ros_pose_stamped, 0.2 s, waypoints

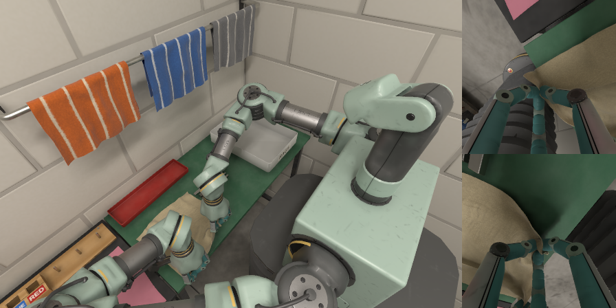R 368 75 847, -1 0 -100, -100 0 1, 3, tips 0 -10 143, 8 3 143, -9 3 143. L 316 236 852, -9 -1 -100, 100 0 -9, 0, tips 0 9 143, 5 -3 142, -5 -3 141. Base. Camera 49 362 1625, 45 -53 -72, -78 -62 -3
right_pose: {position: {x: 0.3678, y: 0.0746, z: 0.8468}, orientation: {x: 0.707, y: -0.707, z: -0.003, w: 0.006}}
right_gripper: {position: 0.0028}
right_thumb: {thumb_x: 0.0000, thumb_y: -0.0099, thumb_z: 0.1434}
right_index: {index_x: 0.0083, index_y: 0.0034, index_z: 0.1429}
right_middle: {middle_x: -0.0086, middle_y: 0.0034, middle_z: 0.1430}
left_pose: {position: {x: 0.3159, y: 0.2357, z: 0.8521}, orientation: {x: -0.706, y: -0.707, z: 0.038, w: 0.029}}
left_gripper: {position: 0.0000}
left_thumb: {thumb_x: 0.0000, thumb_y: 0.0088, thumb_z: 0.1434}
left_index: {index_x: 0.0053, index_y: -0.0032, index_z: 0.1420}
left_middle: {middle_x: -0.0050, middle_y: -0.0030, middle_z: 0.1414}
base: {forward: 0.0000, left: 0.0000, turn_left: 0.000}

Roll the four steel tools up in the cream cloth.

right_pose: {position: {x: 0.3603, y: 0.0711, z: 0.8428}, orientation: {x: 0.708, y: -0.707, z: -0.002, w: 0.005}}
right_gripper: {position: 0.0342}
right_thumb: {thumb_x: 0.0000, thumb_y: -0.0249, thumb_z: 0.1464}
right_index: {index_x: 0.0224, index_y: 0.0129, index_z: 0.1466}
right_middle: {middle_x: -0.0227, middle_y: 0.0130, middle_z: 0.1467}
left_pose: {position: {x: 0.3160, y: 0.2356, z: 0.8519}, orientation: {x: -0.706, y: -0.705, z: 0.057, w: 0.004}}
left_gripper: {position: 0.0265}
left_thumb: {thumb_x: 0.0000, thumb_y: -0.0144, thumb_z: 0.1270}
left_index: {index_x: -0.0218, index_y: 0.0123, index_z: 0.1168}
left_middle: {middle_x: 0.0212, middle_y: 0.0123, middle_z: 0.1167}
base: {forward: 0.0004, left: 0.0002, turn_left: 0.000}
